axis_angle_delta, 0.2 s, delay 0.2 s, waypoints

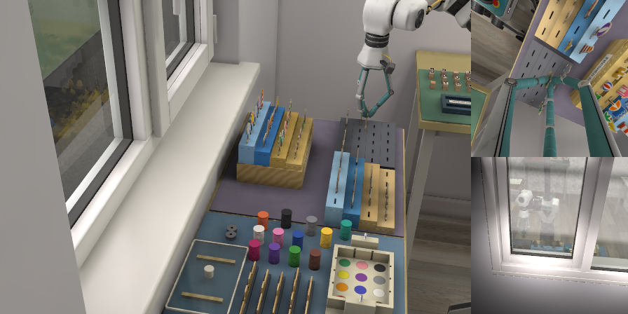R 571 -116 131, 0 0 -100, 100 10 0, 0, tips 0 -7 199, 3 3 199, -2 4 198. Base. Camera 453 1395 937, 26 -80 -54, -95 -31 0

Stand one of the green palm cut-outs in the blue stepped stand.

position: -2.3 11.6 0.1; rotation: 0.99 0.15 0.02 0.4; gripper: 1.0; thumb: 0.0 1.4 -0.5; index: -1.4 -1.1 -0.7; middle: 1.4 -1.0 -0.7
base: 0.0 -0.1 0.0
